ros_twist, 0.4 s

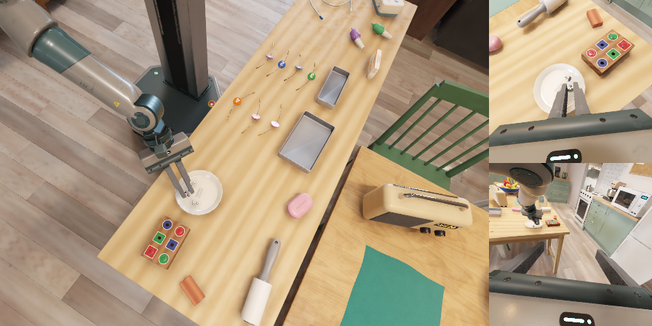R 546 -31 275, 46 80 -39, 88 -48 7, 128. L 549 529 38, 25 52 -82, 88 -47 -2, 15. Camera 700 726 802, -38 -12 -92, -50 86 10

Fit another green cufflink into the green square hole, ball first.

right_twist: {linear: {x: -0.001, y: -0.001, z: 0.000}, angular: {x: 0.00, y: 0.00, z: 0.00}}
right_gripper: {position: 0.128}
left_twist: {linear: {x: 0.082, y: 0.002, z: 0.065}, angular: {x: 0.41, y: 0.94, z: -1.35}}
left_gripper: {position: 0.000}
